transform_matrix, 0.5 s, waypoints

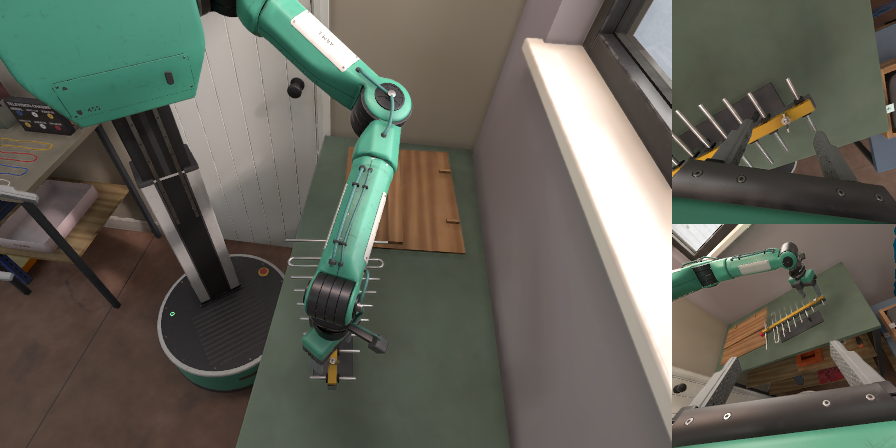R 364 -235 471, 33 82 -47, 74 -53 -41, 110. L 652 143 171, 0 0 -100, 31 -95 0, 75. Base. Camera 911 -9 908, -56 34 -76, 51 86 1
right matrix: 0.582 0.743 0.330 0.364 0.214 -0.531 0.820 -0.235 0.784 -0.406 -0.469 0.471; gripper: 0.110
left matrix: 0.951 0.308 0.003 0.652 0.308 -0.951 0.003 0.143 0.004 -0.001 -1.000 0.171; gripper: 0.075
base: 0.000 0.000 0.000

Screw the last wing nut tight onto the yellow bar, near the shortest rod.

right matrix: 0.581 0.744 0.331 0.363 0.215 -0.532 0.819 -0.235 0.785 -0.405 -0.469 0.471
left matrix: 0.951 0.308 0.002 0.570 0.308 -0.951 0.003 0.157 0.003 -0.003 -1.000 0.227; gripper: 0.110
